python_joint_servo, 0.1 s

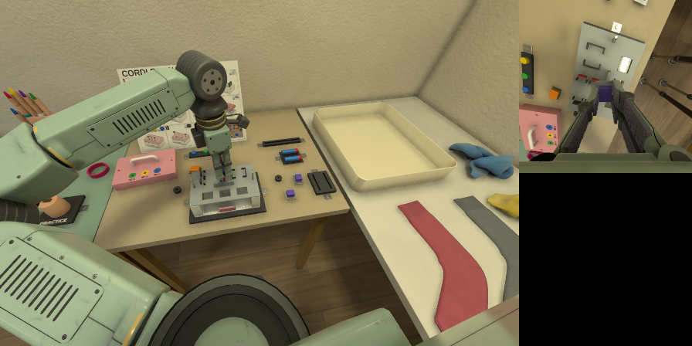R joints -57 103 72 120 70 98 15, 616 -43 147, 1 0 -100, -99 -14 -1, 19. Torso joints 619. Base. Camera 231 -25 546, 63 -21 -75, -31 -95 0
arm.servo_j([-0.987, 1.801, 1.262, 2.099, 1.220, 1.705, 0.255])
arm.gripper.move(0.019)
torso.move(0.619)
base.move(0.000, 0.000, 0.000)

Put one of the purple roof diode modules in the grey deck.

arm.servo_j([-1.123, 1.742, 1.273, 2.175, 1.254, 1.710, 0.539])
arm.gripper.move(0.000)
